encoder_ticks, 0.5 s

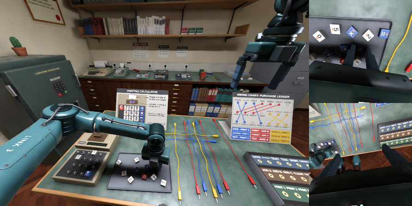R joints 142 43 -121 80 -56 104 -149, 463 -295 1197, 0 0 -100, 0 -100 0, 110. L joints 85 18 -104 105 81 -76 79, 380 18 828, 0 0 -100, -16 -99 0, 27. Torso joints 366. Base. Camera 119 6 1318, 86 6 -51, 7 -100 0
3662,2536,670,2953,1410,3231,348,110,3017,2258,864,3240,2972,1184,2943,27,366,0,0,2048

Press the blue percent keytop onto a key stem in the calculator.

3662,2537,670,2954,1410,3231,349,110,3032,2264,875,3253,2989,1171,2928,12,366,0,0,2048
